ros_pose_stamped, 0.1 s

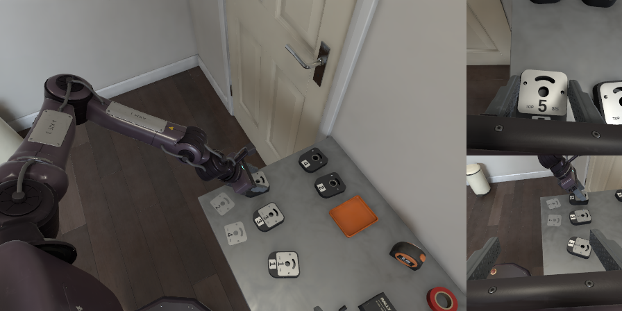R 378 -93 289, -1 87 -50, 100 0 -1, 110. L 536 292 40, 62 -6 -78, -10 -100 0, 59. Camera 313 -88 865, 20 50 -84, 90 -44 -5
right_pose: {position: {x: 0.3777, y: -0.0934, z: 0.2891}, orientation: {x: -0.615, y: -0.609, z: -0.349, w: 0.358}}
right_gripper: {position: 0.1100}
left_pose: {position: {x: 0.5360, y: 0.2919, z: 0.0402}, orientation: {x: 0.943, y: -0.046, z: 0.329, w: 0.016}}
left_gripper: {position: 0.0587}

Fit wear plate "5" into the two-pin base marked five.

right_pose: {position: {x: 0.3778, y: -0.0935, z: 0.2890}, orientation: {x: -0.615, y: -0.609, z: -0.350, w: 0.358}}
left_pose: {position: {x: 0.5360, y: 0.2918, z: 0.0384}, orientation: {x: 0.943, y: -0.046, z: 0.329, w: 0.016}}
left_gripper: {position: 0.0447}
